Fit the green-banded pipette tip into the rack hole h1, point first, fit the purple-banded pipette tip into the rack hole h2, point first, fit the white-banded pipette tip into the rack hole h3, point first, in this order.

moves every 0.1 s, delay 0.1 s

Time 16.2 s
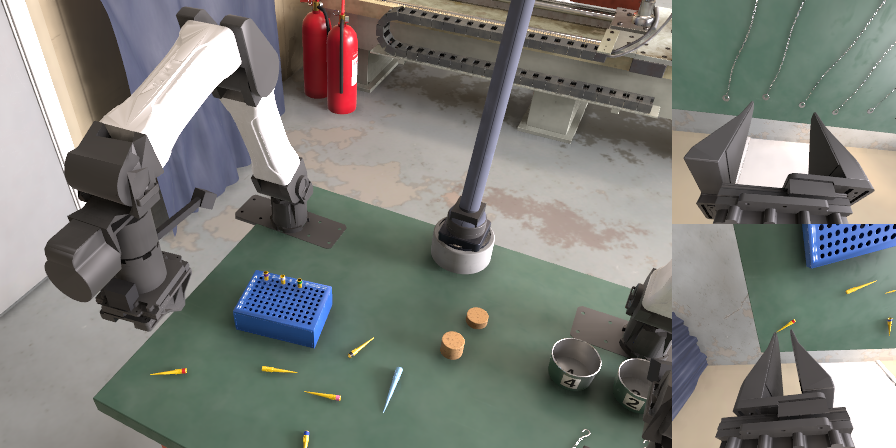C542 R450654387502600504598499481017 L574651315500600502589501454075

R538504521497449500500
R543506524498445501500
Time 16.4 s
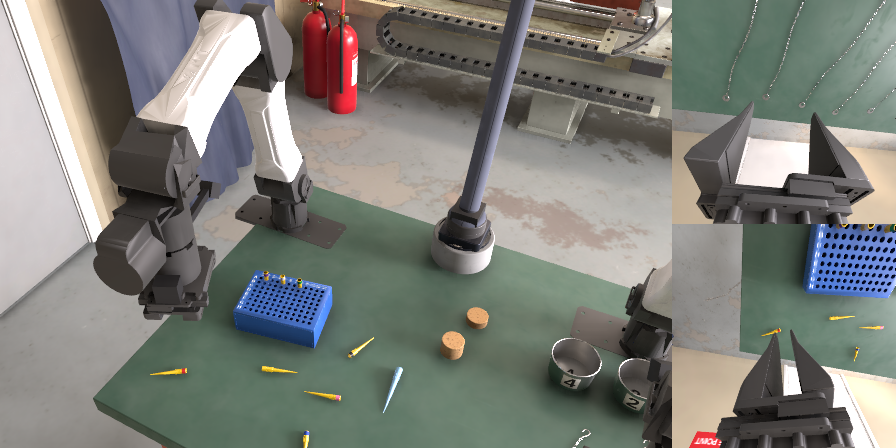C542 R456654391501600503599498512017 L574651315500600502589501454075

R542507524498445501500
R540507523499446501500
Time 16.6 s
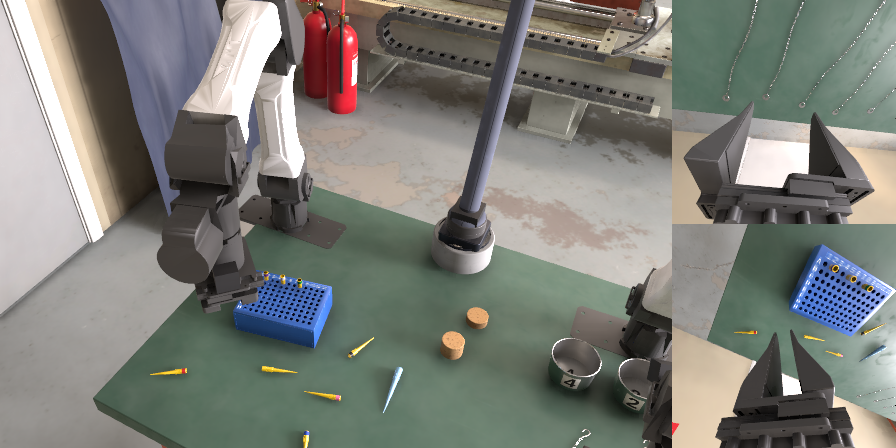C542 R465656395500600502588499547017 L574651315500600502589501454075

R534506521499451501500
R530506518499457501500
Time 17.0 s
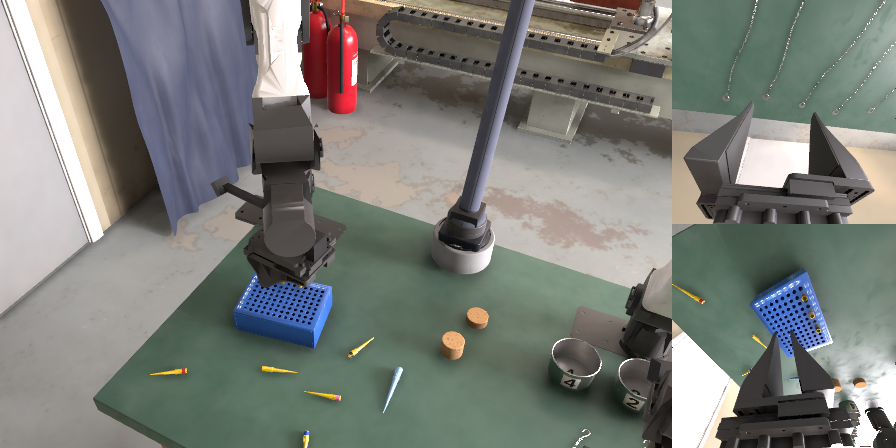C542 R478658402500600500544500590017 L574651315500600502589501454075

R510501507499486501500
R505501503499493501500
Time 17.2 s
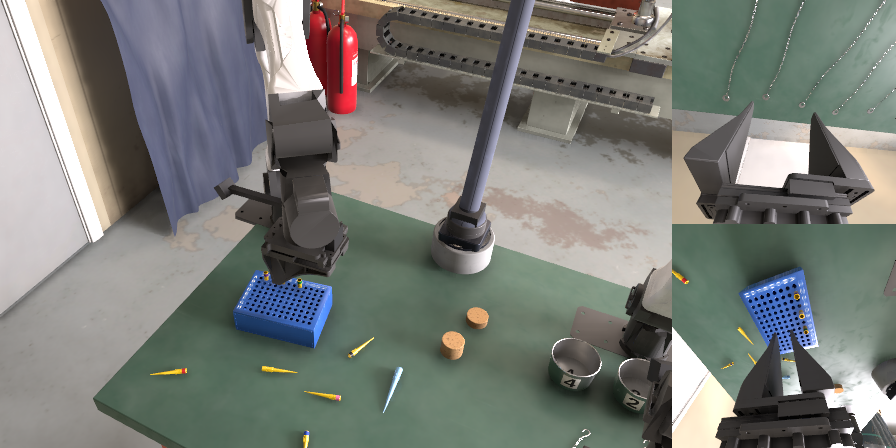C542 R481659403500600500532500595017 L574651315500600502589501454075

R501500501
hold
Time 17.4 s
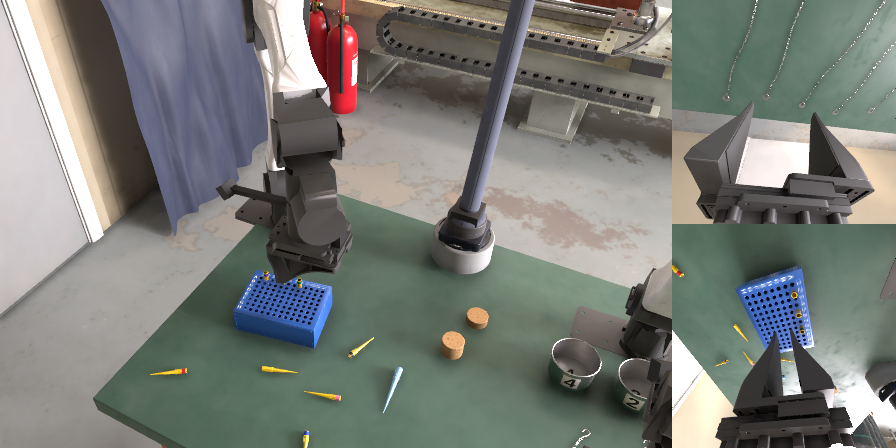C542 R482659404499600500530500595017 L574651315500600502589501454075

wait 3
R503501505501498500500
R508503510503498500500
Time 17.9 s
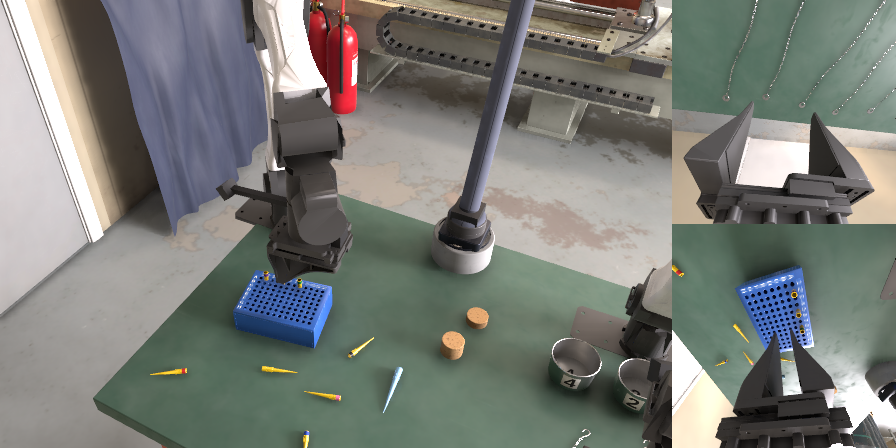C542 R482659404501600500527500596017 L574651315500600502589501454075

R512507511504497499500
R514510510504496499500
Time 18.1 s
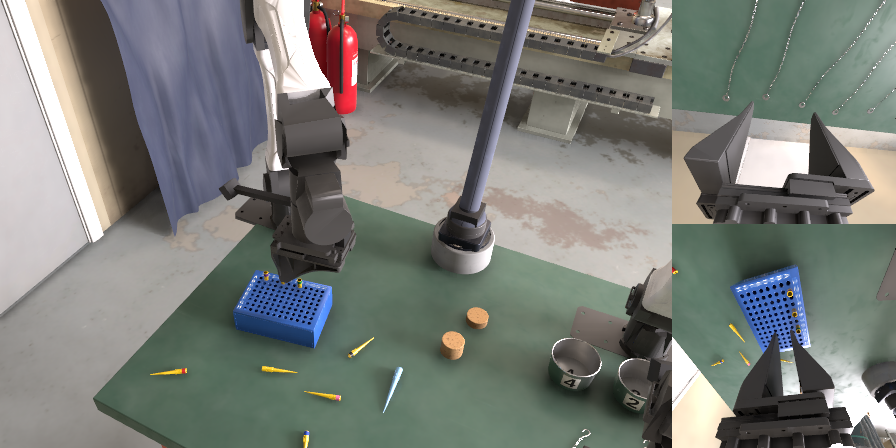C542 R484659405500600502527498596017 L574651315500600502589501454075

R512511509504496499500
R510510508504497500500
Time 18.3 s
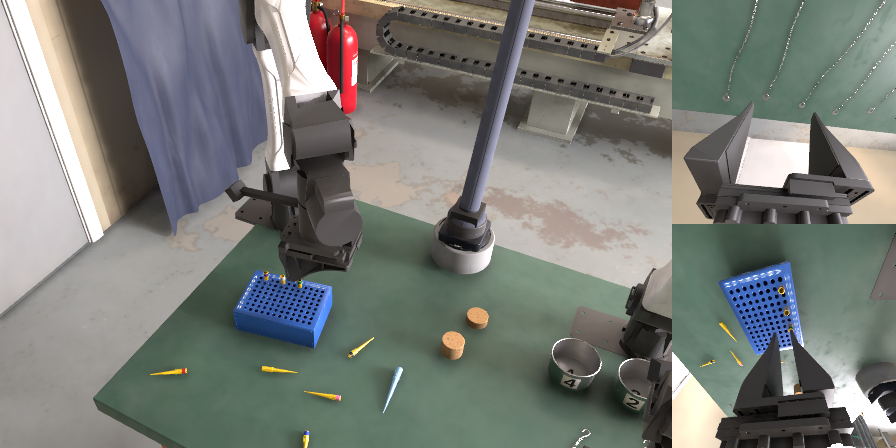C542 R486661407501600504524496597017 L574651315500600502589501454075

R506508505
hold
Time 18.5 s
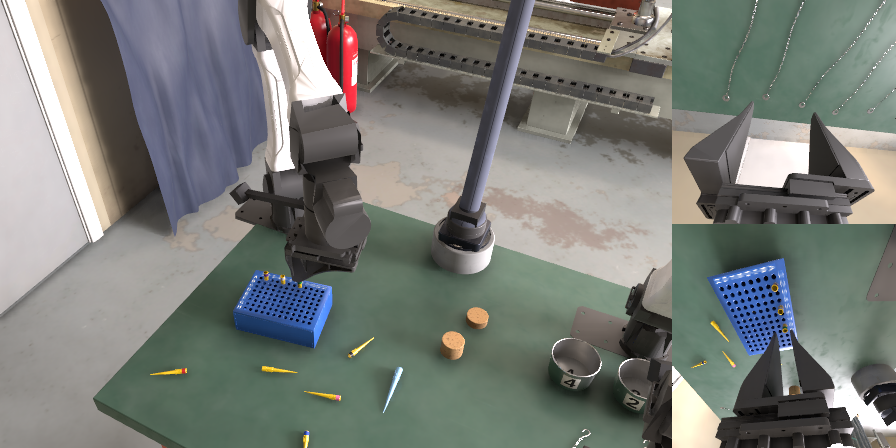C542 R487662408500600506522494597017 L574651315500600502589501454075

hold
R502503502
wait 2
R502505501500500499500
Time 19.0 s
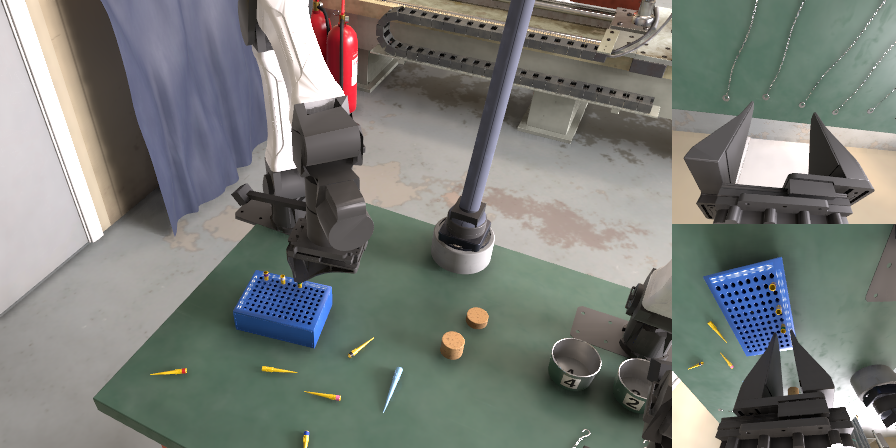C542 R488663408500600506522494597017 L574651315500600502589501454075

R503508501
R503510501500500499500
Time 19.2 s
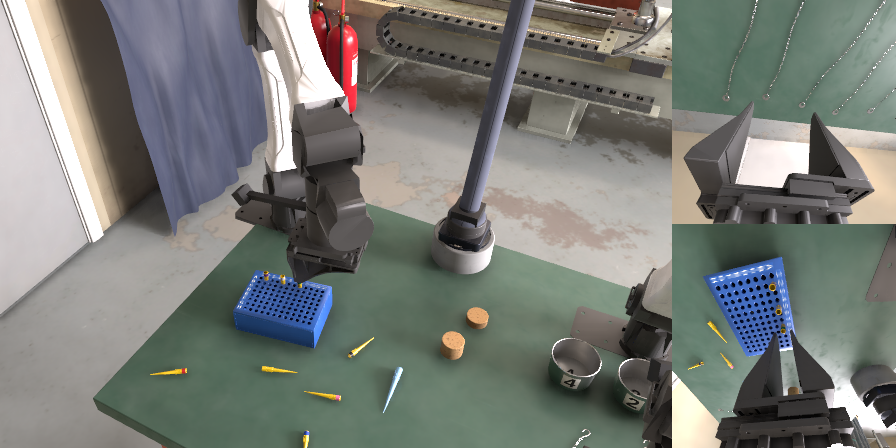C542 R488663408500600506522494597017 L574651315500600502589501454075

R502510501
R501509502
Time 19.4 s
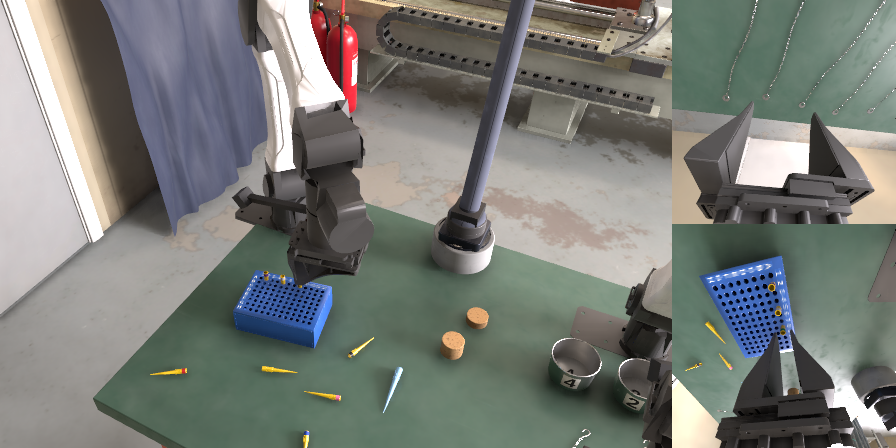C542 R488664408501600505522495597017 L574651315500600502589501454075

R501508502501500500490
hold
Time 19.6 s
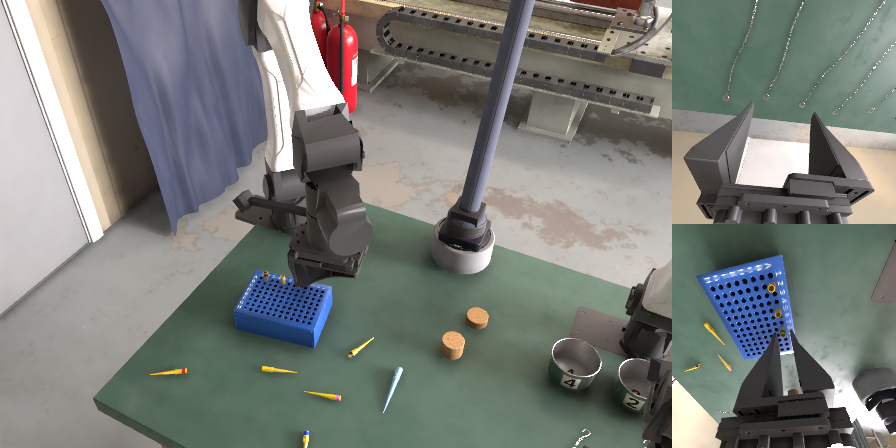C542 R488666408501600505522495597017 L574651315500600502589501454075

R501505501
hold
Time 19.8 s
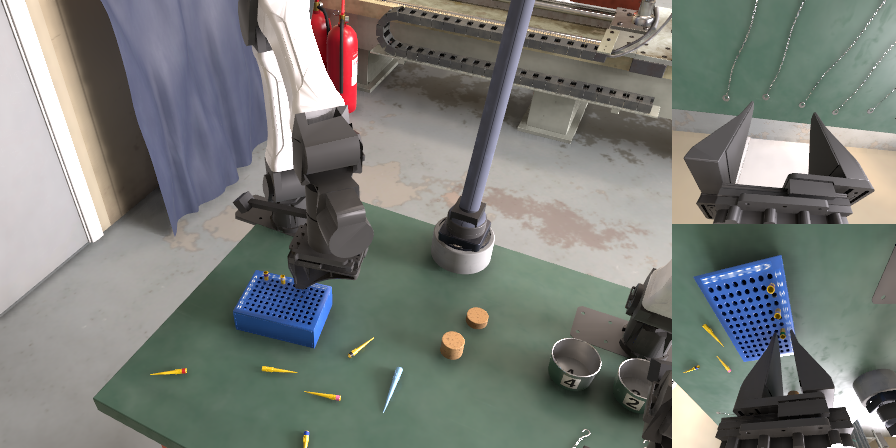C542 R488666408501600505522495597017 L574651315500600502589501454075

hold
hold
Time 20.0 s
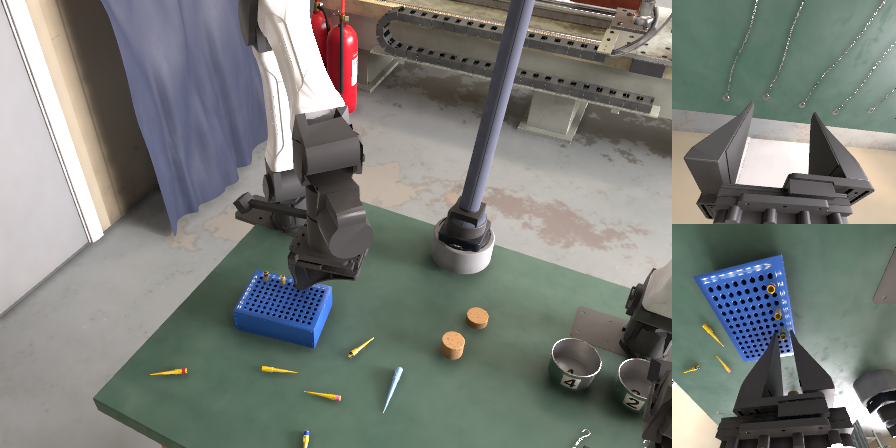C542 R488666408501600505522495597017 L574651315500600502589501454075

hold
R501503502501500499497
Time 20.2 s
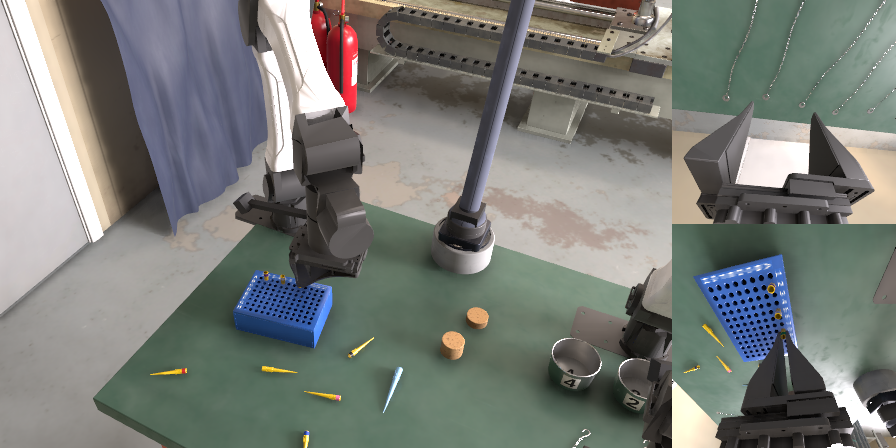C542 R488666408501600505522495597006 L574651315500600502589501454075

hold
hold
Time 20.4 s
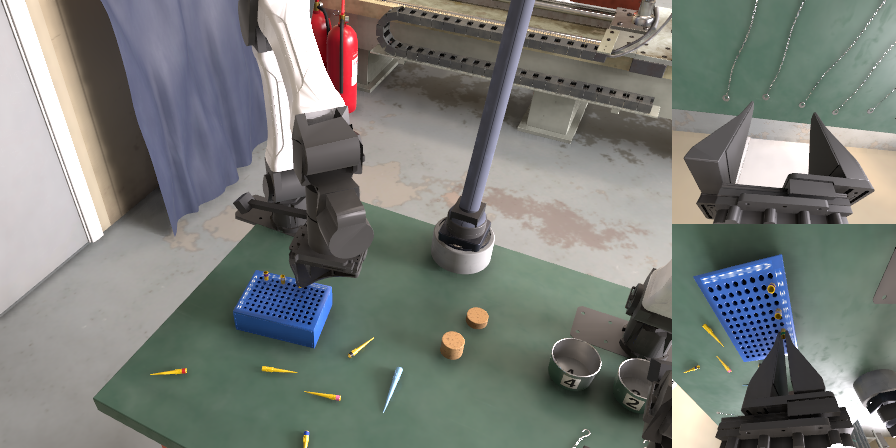C542 R488666408501600505522495597006 L574651315500600502589501454075

R503495500500500499508
R503487499499500499500
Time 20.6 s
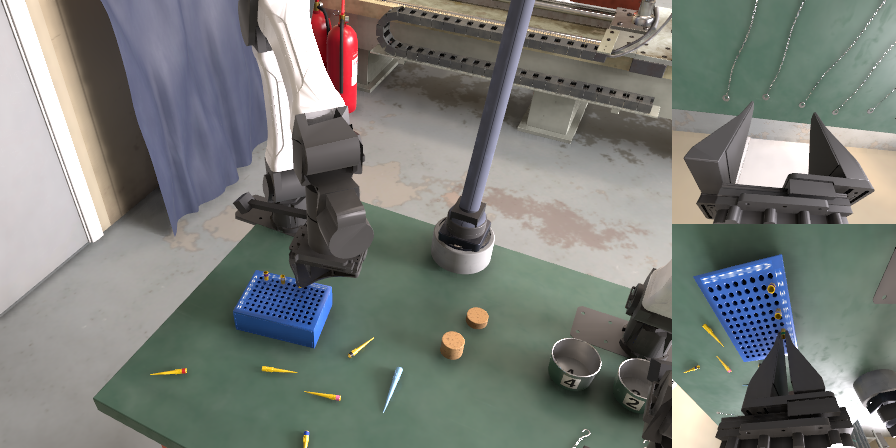C542 R488666408501600505522495597006 L574651315500600502589501454075

R503481498
R503478497
